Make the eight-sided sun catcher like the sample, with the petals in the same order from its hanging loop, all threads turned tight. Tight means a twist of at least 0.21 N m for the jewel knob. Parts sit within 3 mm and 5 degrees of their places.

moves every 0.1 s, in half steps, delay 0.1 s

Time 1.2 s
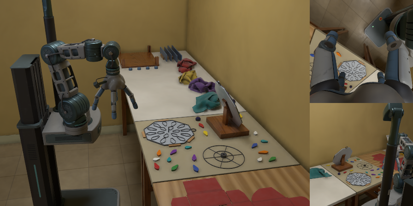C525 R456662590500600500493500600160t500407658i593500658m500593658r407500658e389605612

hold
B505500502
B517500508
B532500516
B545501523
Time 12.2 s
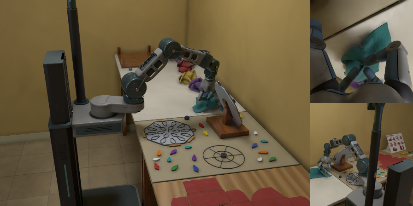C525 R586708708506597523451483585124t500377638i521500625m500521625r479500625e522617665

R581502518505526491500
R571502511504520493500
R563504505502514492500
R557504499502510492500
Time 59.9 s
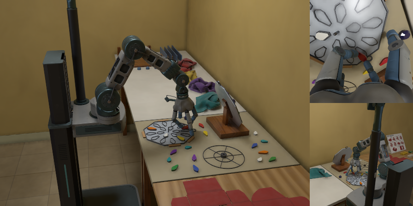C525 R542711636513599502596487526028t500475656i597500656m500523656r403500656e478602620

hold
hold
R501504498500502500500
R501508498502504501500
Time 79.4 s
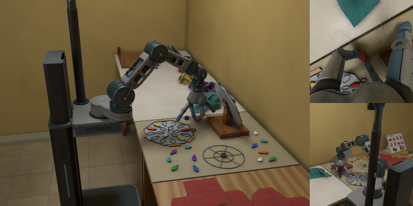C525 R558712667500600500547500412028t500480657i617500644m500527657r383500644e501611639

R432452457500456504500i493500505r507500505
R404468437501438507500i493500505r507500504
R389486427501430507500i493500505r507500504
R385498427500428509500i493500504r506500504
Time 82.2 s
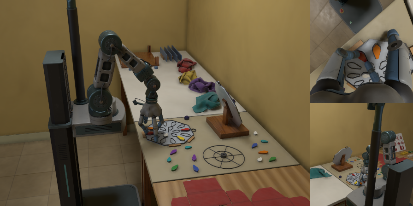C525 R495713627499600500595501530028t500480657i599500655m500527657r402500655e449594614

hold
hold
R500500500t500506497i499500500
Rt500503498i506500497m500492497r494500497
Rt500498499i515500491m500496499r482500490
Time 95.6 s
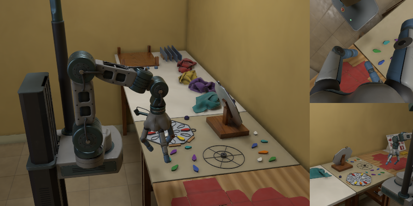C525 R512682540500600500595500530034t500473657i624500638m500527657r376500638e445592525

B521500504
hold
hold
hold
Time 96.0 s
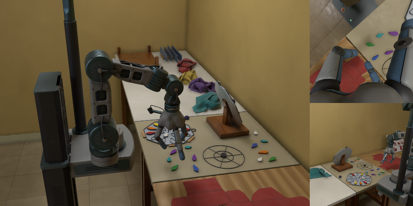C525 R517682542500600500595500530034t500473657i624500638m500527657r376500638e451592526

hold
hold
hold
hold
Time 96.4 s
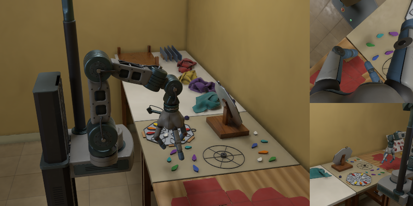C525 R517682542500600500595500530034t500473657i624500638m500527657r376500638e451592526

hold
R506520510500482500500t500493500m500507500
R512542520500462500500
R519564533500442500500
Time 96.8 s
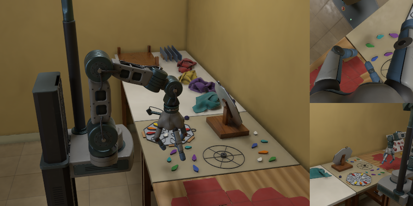C525 R518688544500600500588500547046t500467657i624500638m500532657r376500638e454592527

R522578539500430500500
R522592539501430498500
R519596533501440498500
R511582522501462498500
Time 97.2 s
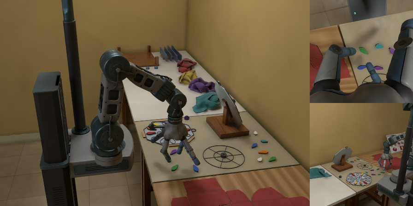C525 R522707552499600500558500581048t500466657i624500638m500533657r376500638e470594532

R505562512501482498500
R501534503501494498500
hold
R500500500
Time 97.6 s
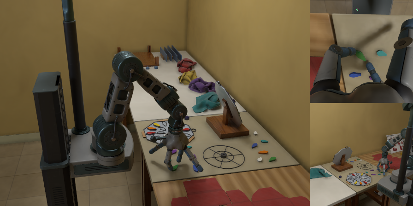C525 R523713552500600500554500584048t500466657i624500638m500533657r376500638e476596534

hold
hold
R501506498500498500500t500504500m500496500
R501514498
R501512498500498500500t500504500m500496500
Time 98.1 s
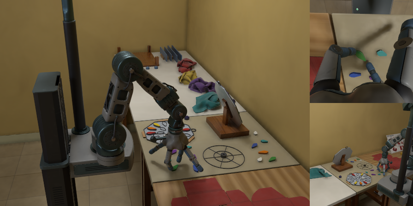C525 R523714552500600500553500585043t500469657i624500638m500531657r376500638e477596535

Rt500505500m500496500
R500500500m500496500
Rt500499500m500496500
Rt500502499i499500500m500496499
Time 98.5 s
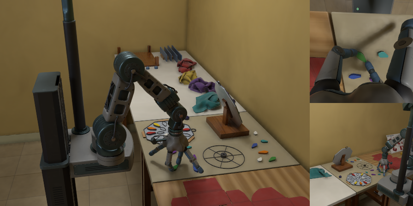C525 R523715552500600500553500585036t500472657i623500639m500527657r376500638e478596535

Rt500505498i495500504m500493497r503500503
Ri493500506m500494497r506500505
Rt500505498i495500504m500493497r507500506
Rt500504499i493500505m500495498r507500505
Rt500503499i493500505m500494498r507500505
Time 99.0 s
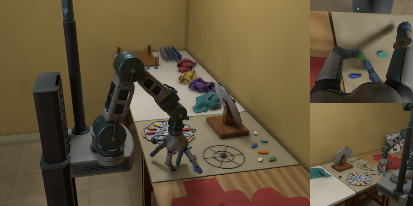C525 R523715552500600500553500585029t500476656i616500644m500524656r383500644e478596535

R500500500i493500505r507500505
R500498500i493500505r507500505
R500496500i493500505r507500505
R501484503500498500500i493500504r507500504
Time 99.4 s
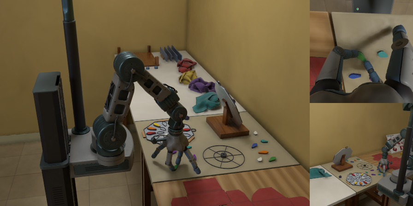C525 R523714552500600500553500585029t500476656i608500650m500524656r391500650e477596535

R500462509499496502500i492500504r507500504
R500450534497486501500i493500504r506500503
R501454573494470499500i494500503r506500503
R501468607491456500500
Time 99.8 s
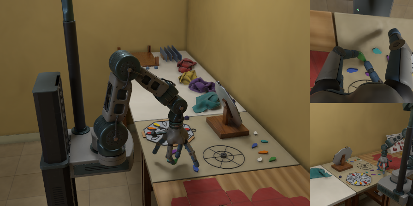C525 R523706559501600498543501590029t500476656i600500655m500524656r399500654e474594535

R501486625490448501500r504500502e537508554
R501496630490446501500
R499500629492446502500
R501504630492446502500
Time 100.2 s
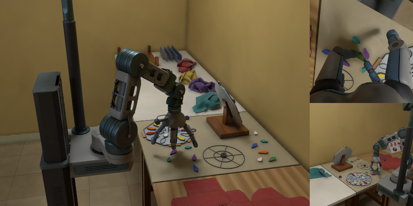C525 R523704586501600491507508599029t500476656i598500655m500524656r402500656e483596548

R500510627491448504500
R498522606494458503500
R500538568496472503500
R501536532498486499500
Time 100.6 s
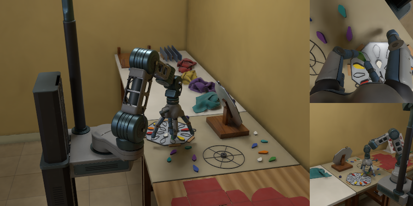C525 R523710608502599486475514596029t500476656i598500655m500524656r402500656e492601566

R501520510500496500500
hold
hold
hold
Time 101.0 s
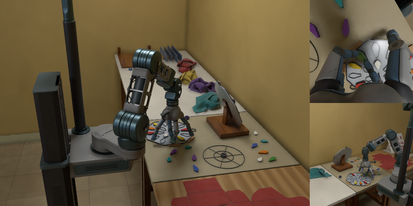C525 R523711608502599486474514596029t500476656i598500655m500524656r402500656e493602568

R500504500
R500510500500498500500
R501510503
R500506504503500499500
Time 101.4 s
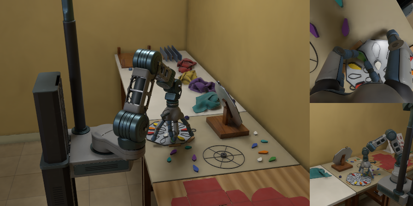C525 R523712609502599486474514595029t500476656i598500655m500524656r402500656e494602569

R500504504509500500500
R500504500514500503500
R500504496518500505500
R501504494519500503500
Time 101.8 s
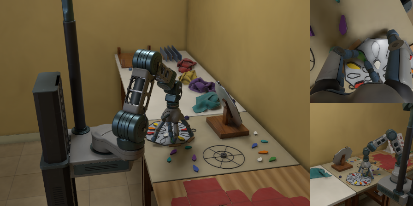C525 R523713609500600497474503596029t500476656i598500655m500524656r402500656e494602566

hold
hold
hold
hold
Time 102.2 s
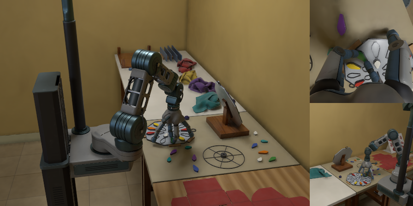C525 R523714609500600500474500596029t500476656i598500655m500524656r402500656e493601563

hold
Rt500502499i502500499m500495498r498500499
R500498500t500499500i512500494m500499499r488500493
R500492500t500496501i518500489m500504501r482500489
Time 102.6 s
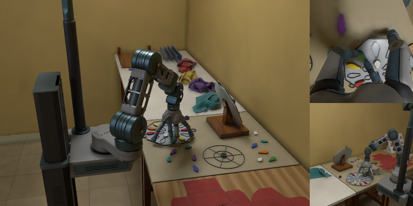C525 R523713609500600500474500596029t500475656i604500653m500523656r396500653e493601563

R501484498t500495502i519500487m500506502r481500488
R499470488500502500500i515500489r483500488e483494477
R496460473500506500500i511500492
R494470440500514500500t500499500
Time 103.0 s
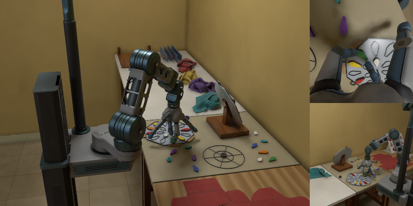C525 R523707605501600500476500597039t500471658i623500639m500529658r377500640e490599559

R495490409500522500500
R492508389499526502500
R489514385500526500500
R487518389500524500500
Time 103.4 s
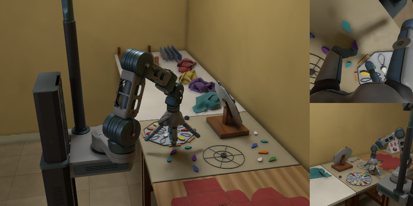C525 R521708585500600500492500600040t500471658i624500638m500529658r376500639e483596546

R485518397500522500500
R481520422499514502500
R481520451
R486512479
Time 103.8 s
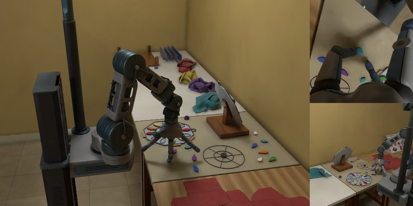C525 R518712569500600500503500600040t500471658i624500638m500529658r376500639e477595539

R495504493
R498500499500502500500
hold
hold
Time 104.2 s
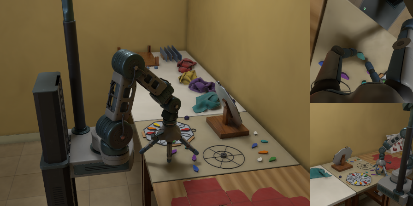C525 R517713568500600500503500600040t500471658i624500638m500529658r376500639e477595539

R502508501500502500500t500505500m500495500
R504514500
R503512499500502500500t500505500m500495500
Rt500505500m500495500
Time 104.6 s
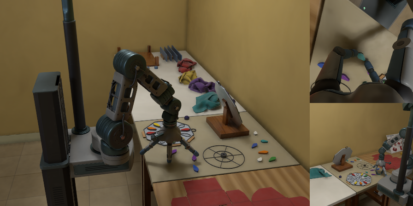C525 R517715568500600500505500600031t500475658i624500638m500525658r376500639e478595540

R500500500t500505500m500495500
Rt500505500m500495500
Rt500506500m500494500
Rt500502499m500497499
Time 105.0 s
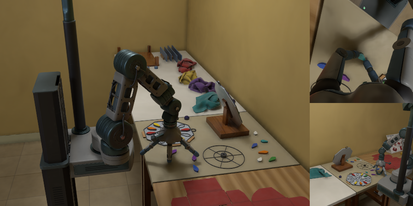C525 R518715568500600500505500600020t500481658i624500638m500520658r376500639e478595540

Rt500506497i498500502m500492496r501500501
Rt500507497i494500505m500490495r505500505
Ri493500506m500490496r507500506
Ri493500506r507500506
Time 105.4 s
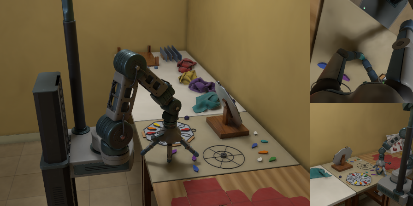C525 R517714568500600500505500600015t500484657i619500642m500518657r380500642e478595540

Ri493500505r507500506
Rt500506497i493500505r507500505
R500500500i493500505r506500504
R501486503i493500505r505500503
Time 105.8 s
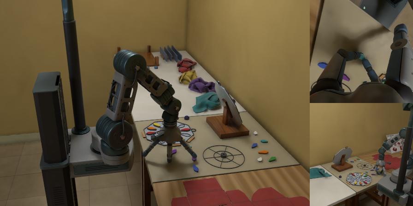C525 R517714568500600500505500600015t500484657i610500649m500517657r389500649e478595540

R500464509498496499500i493500505r506500504
R504450534498486499500i495500503r507500504
R510452574496470498500i499500501r506500504
R518468605495456497500e528508545
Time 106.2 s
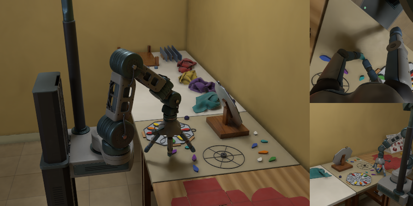C525 R519705578501600499490501599015t500484657i606500652m500517658r396500653e476594539

R519486621493448496500
R516496627492446498500i502500498r500500499
R519500630494446499500
R519504629494446499500
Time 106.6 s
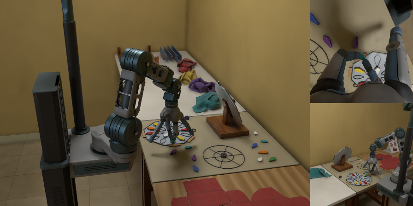C525 R523704604504600494453507588015t500484657i608500651m500517658r397500653e487597556

R518510623495446497500i502500499r504500502
R515522603495456497500r506500503
R511538567496472498500
R505536532498486499500
